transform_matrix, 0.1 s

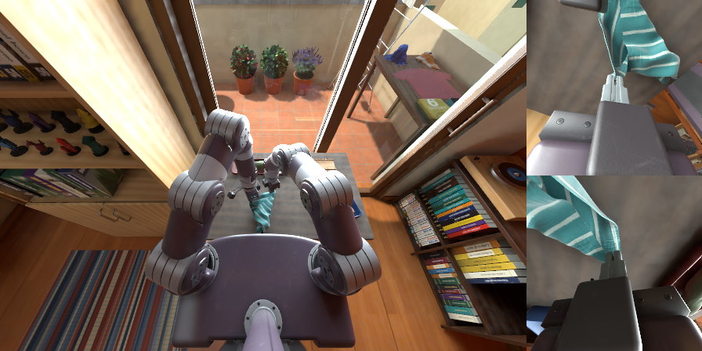R 469 -45 27, -7 -3 -100, 90 44 -7, 1. L 383 61 110, 0 0 -100, -91 -41 0, 2. Base. Head 0 57. Camera 13 0 895, 54 0 -84, 0 -100 0
right matrix: -0.440 0.895 -0.066 0.469 0.898 0.439 -0.031 -0.045 0.001 -0.073 -0.997 0.027; gripper: 0.001
left matrix: 0.410 -0.912 0.005 0.383 -0.912 -0.410 0.001 0.061 0.001 -0.005 -1.000 0.110; gripper: 0.002
base: 0.000 0.000 0.000
head: 0.000 1.001

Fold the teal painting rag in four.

right matrix: -0.440 0.895 -0.065 0.469 0.898 0.439 -0.031 -0.045 0.001 -0.072 -0.997 0.020; gripper: 0.006
left matrix: 0.409 -0.912 0.004 0.383 -0.912 -0.409 0.001 0.061 0.001 -0.004 -1.000 0.110; gripper: 0.003
head: -0.002 1.001
